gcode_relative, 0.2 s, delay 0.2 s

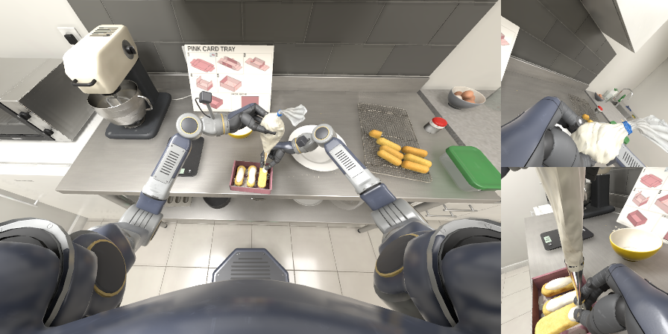R 460 -59 72, -45 46 -76, 71 71 0, 1, tips 16 39 125, 24 55 126, 6 54 125, -10 41 65, -22 40 58. L 470 -69 281, -36 -91 -19, -93 37 -4, 7, tips 13 -26 125, 24 -47 125, 6 -47 126, -10 -42 60, -21 -41 55. Base. Head 0 58. Camera 103 0 639, 53 0 -85, 0 -100 0

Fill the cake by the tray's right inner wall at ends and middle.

T1 G91 G1 X0.4 Y-0.4 Z-2.2 A0.0 B0.0 C0.0 S0.0
T2 G91 G1 X0.3 Y0.5 Z-2.3 A0.0 B0.0 C0.0 S0.2
